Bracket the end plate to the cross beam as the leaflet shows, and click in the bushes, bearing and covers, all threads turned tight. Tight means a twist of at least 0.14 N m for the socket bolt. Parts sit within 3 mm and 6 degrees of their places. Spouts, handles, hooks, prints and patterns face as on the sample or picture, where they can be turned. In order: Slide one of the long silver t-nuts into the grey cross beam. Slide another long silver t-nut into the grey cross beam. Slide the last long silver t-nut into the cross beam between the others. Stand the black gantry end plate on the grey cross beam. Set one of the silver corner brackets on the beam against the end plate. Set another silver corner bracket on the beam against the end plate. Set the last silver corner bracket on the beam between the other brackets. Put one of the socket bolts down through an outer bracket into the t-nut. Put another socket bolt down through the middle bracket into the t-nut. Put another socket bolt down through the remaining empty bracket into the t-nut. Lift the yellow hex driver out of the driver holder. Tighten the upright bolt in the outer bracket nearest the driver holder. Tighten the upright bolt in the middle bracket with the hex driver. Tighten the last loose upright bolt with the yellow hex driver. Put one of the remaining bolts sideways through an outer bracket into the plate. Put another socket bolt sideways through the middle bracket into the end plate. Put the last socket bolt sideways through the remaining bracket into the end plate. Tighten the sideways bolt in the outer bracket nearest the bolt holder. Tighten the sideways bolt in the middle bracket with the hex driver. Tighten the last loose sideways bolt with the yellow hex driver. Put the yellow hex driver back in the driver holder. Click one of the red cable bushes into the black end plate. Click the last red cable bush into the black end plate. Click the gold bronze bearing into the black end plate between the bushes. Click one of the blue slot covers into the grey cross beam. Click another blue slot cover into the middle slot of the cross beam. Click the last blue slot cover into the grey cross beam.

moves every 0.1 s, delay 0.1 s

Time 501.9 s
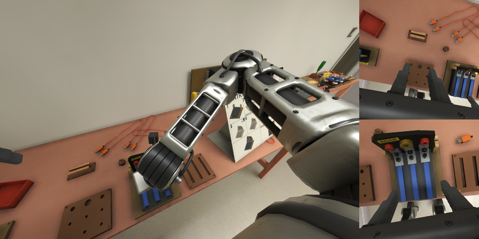C540 R481601296481593532588501548080e539526328 L407560286485593535592500540034e375516207

hold
hold
hold
hold
hold
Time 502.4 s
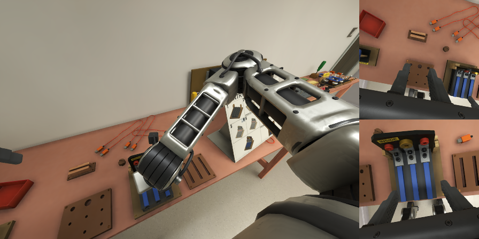C540 R481601296482593532588501548080e539526328 L407560286485592535592500540034e375516207

done
